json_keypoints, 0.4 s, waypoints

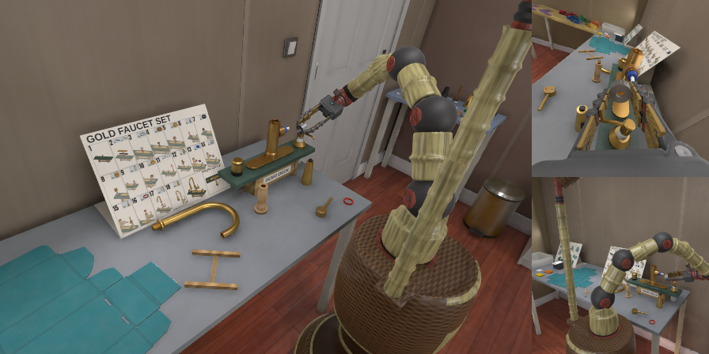R 604 -127 226, 5 94 -35, 94 8 33, 41. Base. Camera -162 857 818, 57 -59 -57, -67 -74 9
{"arm": {"points": [598.5, -239.6, 267.6, 575.1, -129.6, 215.8, 632.9, -124.9, 236.1]}, "base": [0.0, 0.0, 0.000]}

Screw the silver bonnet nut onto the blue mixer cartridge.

{"arm": {"points": [630.2, -233.3, 242.4, 609.9, -115.6, 214.0, 658.2, -114.1, 233.3]}}
